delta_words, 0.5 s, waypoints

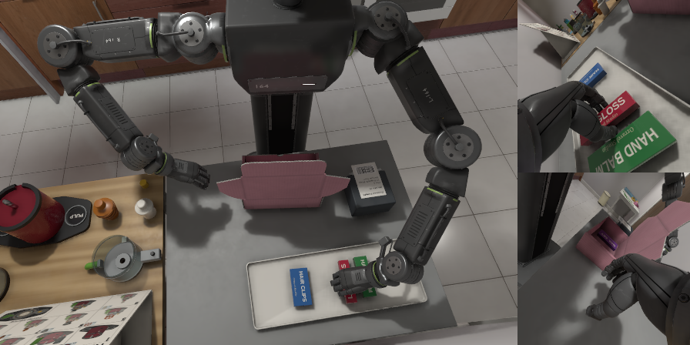R -238 865 438, 0 100 0, 100 0 1, 58, tips 13 4 104, 17 74 105, 3 74 105, -11 75 102, -23 77 91. L 200 965 161, 1 100 0, 100 -1 9, 35, tips 12 -16 104, 18 -63 105, 3 -63 105, -11 -64 102, -23 -66 92. Base. Camera 982, -4 88 47, 100 5 0

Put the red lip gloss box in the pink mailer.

R right 0 tipaway 0 close 1t500500500i500500500m500500500r500500500l500500500 L down 1 tipaway 0 close 10t500495500i500505500m500505500r500506500l500505500 B500500500
